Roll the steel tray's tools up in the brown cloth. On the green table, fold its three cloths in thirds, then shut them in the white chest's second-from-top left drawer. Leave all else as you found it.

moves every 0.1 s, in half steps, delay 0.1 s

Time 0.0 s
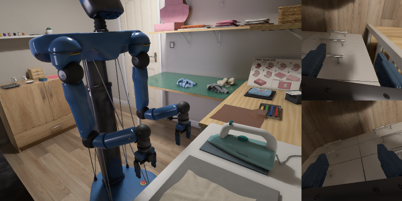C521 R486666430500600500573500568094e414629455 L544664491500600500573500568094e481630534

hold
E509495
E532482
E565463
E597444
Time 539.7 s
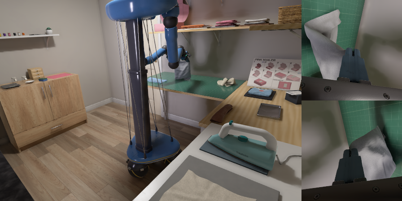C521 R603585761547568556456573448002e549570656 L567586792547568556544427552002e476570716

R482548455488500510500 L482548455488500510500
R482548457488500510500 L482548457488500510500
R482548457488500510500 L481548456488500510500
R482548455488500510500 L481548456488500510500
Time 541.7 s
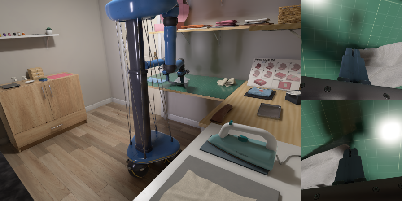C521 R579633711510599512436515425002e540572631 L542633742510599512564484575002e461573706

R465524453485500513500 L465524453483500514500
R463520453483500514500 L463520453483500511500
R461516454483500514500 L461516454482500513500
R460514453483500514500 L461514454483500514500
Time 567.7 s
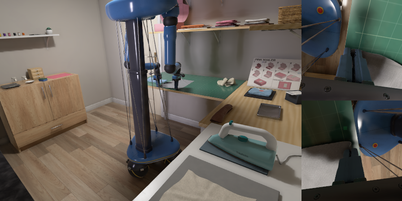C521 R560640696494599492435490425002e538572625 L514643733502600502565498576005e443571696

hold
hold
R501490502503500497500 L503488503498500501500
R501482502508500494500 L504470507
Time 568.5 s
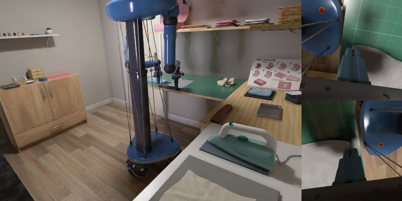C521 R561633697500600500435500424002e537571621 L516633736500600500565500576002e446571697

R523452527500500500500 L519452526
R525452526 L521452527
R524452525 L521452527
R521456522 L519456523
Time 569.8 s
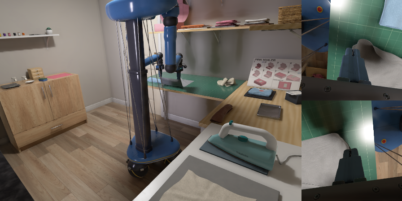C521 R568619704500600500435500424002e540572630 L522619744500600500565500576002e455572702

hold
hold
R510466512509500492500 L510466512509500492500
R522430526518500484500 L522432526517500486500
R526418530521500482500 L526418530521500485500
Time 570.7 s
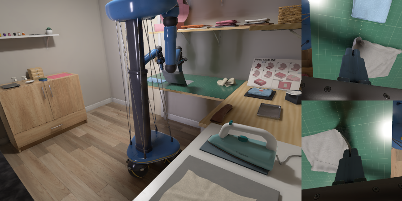C521 R575598712516597519437525426002e541573632 L529598751515597518563476574002e457573703

R526420530521500482500 L527418532521500482500
R526420530521500482500 L527420532520500483500
R529420531521500482500 L527422532520500483500
R530424535521500482500 L529424533523500481500
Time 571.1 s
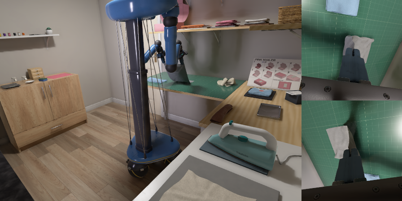C521 R582578720530589535442546433002e543572639 L536578759530589535558454568002e463572707

R531430537522500479500 L531430537523500481500
R531432537522500479500 L532432538523500481500
R531432537523500481500 L532432538523500481500
R525448529518500484500 L523448527518500484500
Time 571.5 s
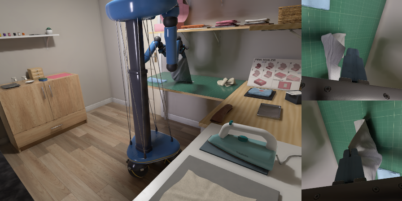C521 R589562728542576549451565442002e545572645 L543562767542576549550435558000e468572710

R512478514509500492500 L510478512
hold
R499500498
hold
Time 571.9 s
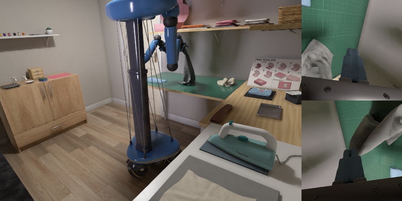C521 R591557731546571554454571446002e545572645 L545557770546571553546430554000e469572710

L500498500
hold
L500500500
hold
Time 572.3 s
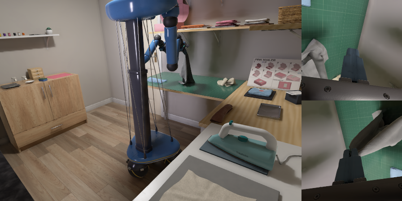C521 R591557731546571554454571446002e545572645 L545557770546571553546430554000e469572711

R500498500
hold
hold
hold
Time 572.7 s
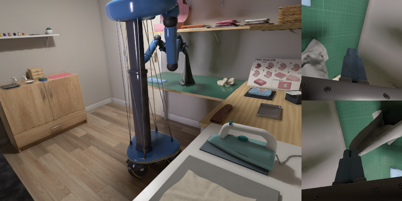C521 R591557731546571554454571446002e545572646 L545557770546571553546430554000e469572710

hold
hold
hold
hold
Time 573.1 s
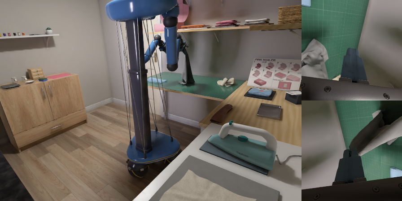C521 R591557731546571554454571446002e545572646 L545557770546571553546430554000e469572710

hold
hold
hold
hold
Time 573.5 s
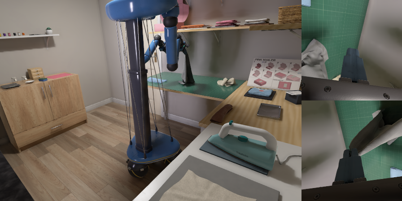C521 R591557731546571554454571446002e545572646 L545557770546571553546430554000e469572710

hold
hold
hold
hold
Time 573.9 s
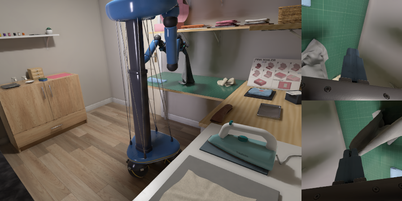C521 R591557731546571554454571446002e545572646 L545557770546571553546430554000e469572710

R482504494495492497500 L486520496495500504509
R464508491489486493500 L472542492489500509516
R457508490485484492500 L465548490486500512500
R455508491485484492500 L465548490488500510524
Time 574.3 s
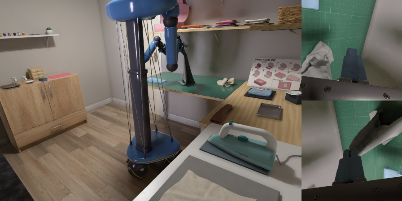C521 R586558730545572553460569439002e544572644 L541563769542576550549435558000e467572709

R458508491485484492500 L465550490488500510500
R459510493486482493500 L468548490486500512516
R461510491486482493500 L468546490486500512500
R461512488485482492500 L470548489487500509500
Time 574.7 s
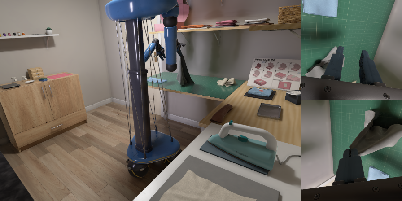C521 R576561727542576550475563426002e543572642 L533575767535584541555446564032e460573705

R464516486485480492500 L473548486483504504500
R467520483484476493500 L476546484477508498500
R470522481481474493500 L477544483475508495500
R469524479481474493500 L477544483474508494500
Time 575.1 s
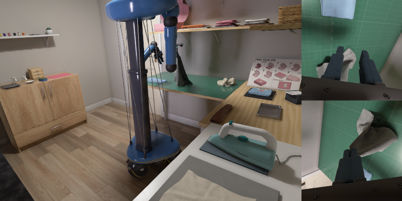C521 R569564724539579547490555417002e542573639 L528584764536589527558456569032e456572702

R470524481482474492500 L479546481474508494500
R470524481482474492500 L480546483475508495500
R472526479481474493500 L480544483475508495500
R472524479481474493500 L479542481474508494500
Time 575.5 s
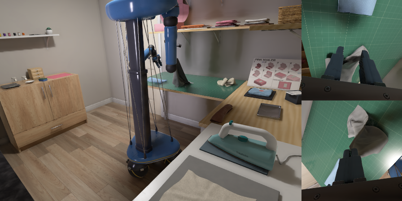C521 R563570720535583543511543410002e542573634 L523595760541591507560467573032e454572698

R472524479482474492500 L477542483474508494500
R474522482484476493500 L479540484476508497500
R484514490489486496500 L488524489486504499500
hold
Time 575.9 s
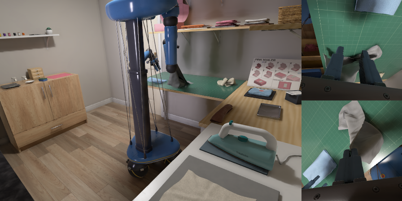C521 R557575716533586539529530409002e542572630 L519604756544589488563479574032e455572696

R499500498 L500500500500500500500
R502500499500500500500 L500500500
hold
hold
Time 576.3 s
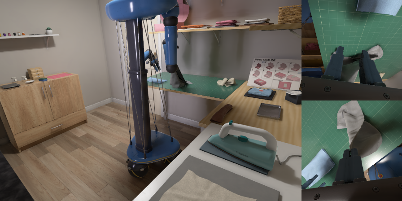C521 R557575716533587538530529409002e542572630 L519604756544589487563479574032e455572696

hold
hold
hold
hold
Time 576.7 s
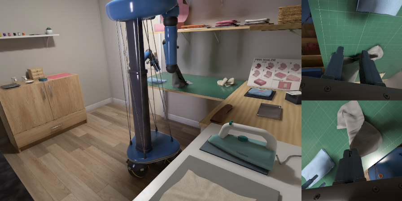C521 R557575716533587538530529409002e542572630 L519604756544589487563479574032e455572696

hold
hold
hold
hold
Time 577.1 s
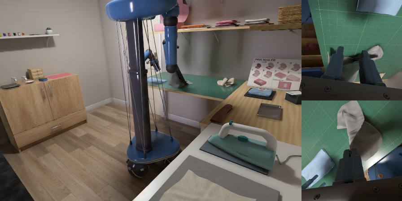C521 R557575716533587538530529409002e542572630 L519604756544589487563479574032e455572696

hold
hold
hold
hold
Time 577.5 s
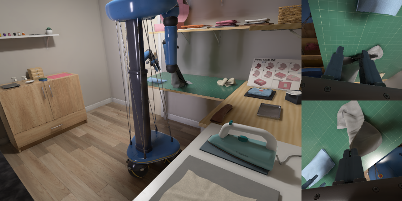C521 R557575716533587538530529409002e542572630 L519604756544589487563479574032e455572696

hold
hold
hold
hold
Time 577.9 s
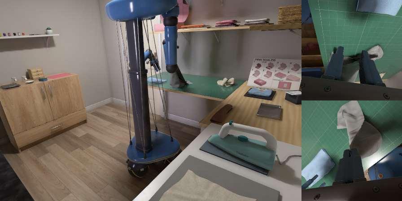C521 R557575716533587538530529409002e542572630 L519604756544589487563479574032e455572696

hold
hold
R499494498 L500496500
R499482498e500484500 L500484500e501484502
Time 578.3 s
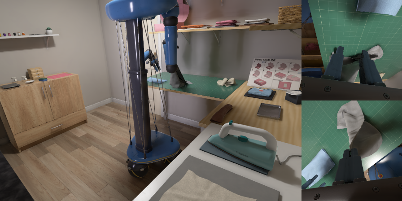C521 R557575716533587538530529409002e542572630 L519604756544589487563479574032e455572696

R500468500e500466500 L500466500e501466502
R500456500e500458503 L500454500e501458502
R500452500e500460506 L499452498e501460502
R500454500e500460503 L499456498e501460502
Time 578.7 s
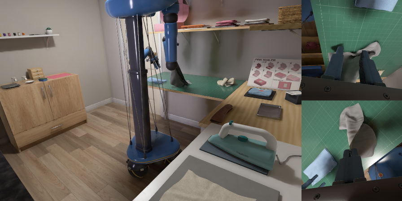C521 R557567716533587538530529409002e542567630 L519596756544589487563479574032e455566697

R500466500e500460494 L500466500e500460500
R500484500e501472492 L500484500e499472498
hold
hold
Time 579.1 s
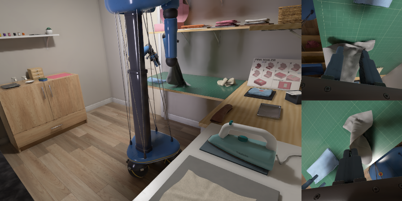C521 R557561716533587538530529409002e542559630 L519590756544589487563479574032e455558696

hold
hold
hold
hold
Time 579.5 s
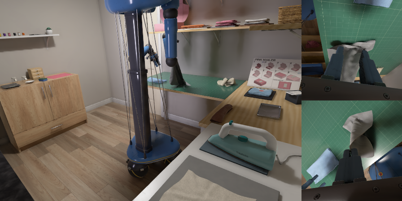C521 R557561716533587538530529409002e542559630 L519590756544589487563479574032e455558696

L502516487487502490504
L505532475474504482509
L505538469470506481500
L505536469472506479508
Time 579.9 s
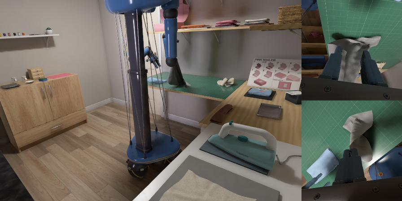C521 R557561716533587538530529409002e542559630 L520596752552581473564484575041e455558696

L504534471472504479500
L504534471472504482505
L505534469472504482500
L508534469473504481500
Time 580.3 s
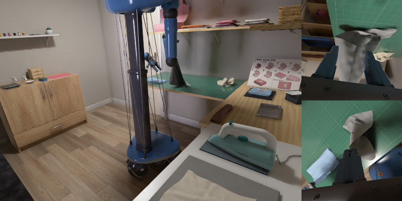C521 R557561716533587538530529409002e542559630 L521604745562564455564491576050e457559697

L512534468476504481500
L517534467477502483500
L521532466479500484500
L523532465480500486500
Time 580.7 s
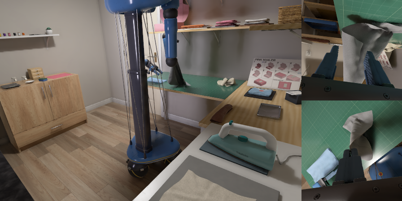C521 R557561716533587538530529409002e542559630 L525611738569545444565496576050e458559700

L523534465480500486500
L521530466480500486500
L513518481
L503506495497500497500
